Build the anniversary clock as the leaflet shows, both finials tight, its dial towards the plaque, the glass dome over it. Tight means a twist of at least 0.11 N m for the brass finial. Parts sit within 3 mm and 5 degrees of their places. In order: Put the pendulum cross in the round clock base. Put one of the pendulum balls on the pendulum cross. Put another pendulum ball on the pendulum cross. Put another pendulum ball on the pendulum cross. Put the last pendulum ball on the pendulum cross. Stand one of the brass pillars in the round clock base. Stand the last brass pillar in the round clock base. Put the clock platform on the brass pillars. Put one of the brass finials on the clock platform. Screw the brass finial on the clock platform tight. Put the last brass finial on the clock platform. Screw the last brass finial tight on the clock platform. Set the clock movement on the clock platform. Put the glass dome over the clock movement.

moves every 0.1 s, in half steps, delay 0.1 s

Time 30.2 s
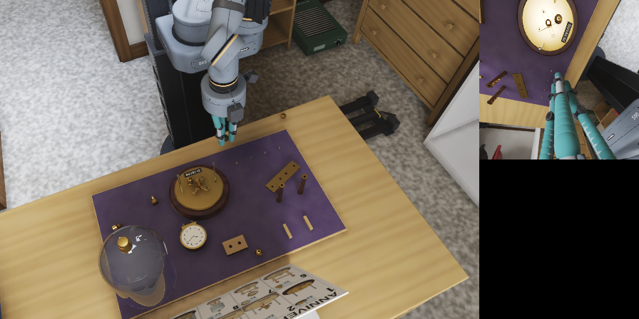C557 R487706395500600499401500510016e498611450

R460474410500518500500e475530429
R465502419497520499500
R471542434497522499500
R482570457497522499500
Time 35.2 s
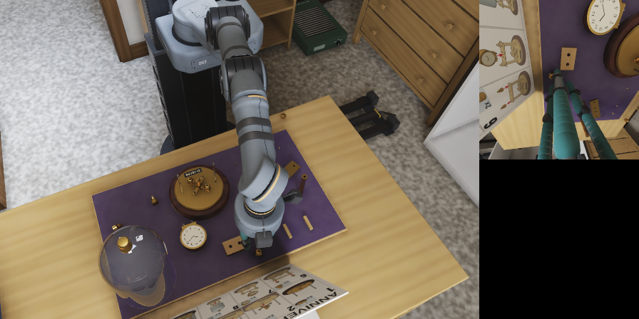C557 R511729337499600502407499536031e501654393

R508504491
hold
hold
hold
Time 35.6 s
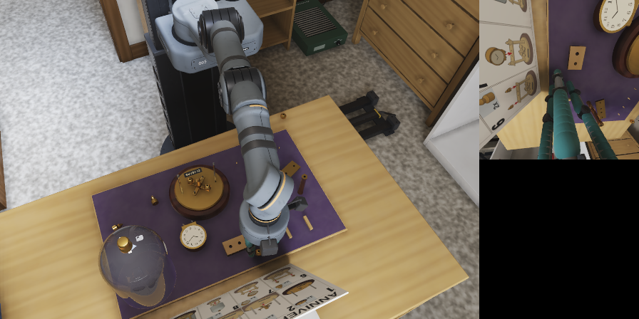C557 R513729335500600501407500536031e501656393

hold
hold
R500508500498500501500
R501518502
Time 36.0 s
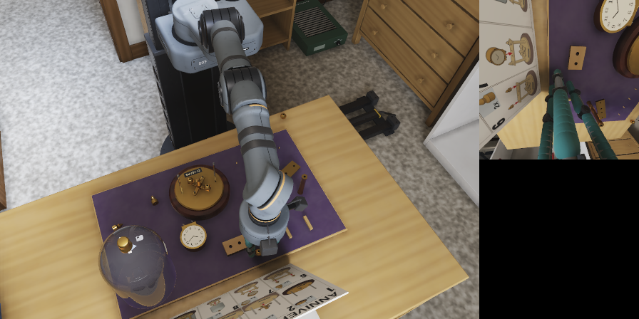C557 R513729335500600500407500536031e501655393

R501526502
R500530500
R500528500
R500526500
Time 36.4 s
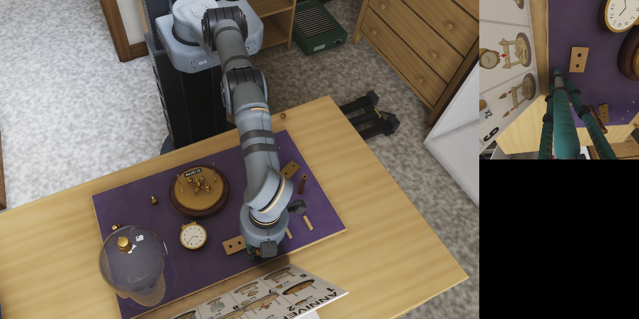C557 R513735336500600500407500536031e502658393

R499520498
R499512498
R500506500
hold
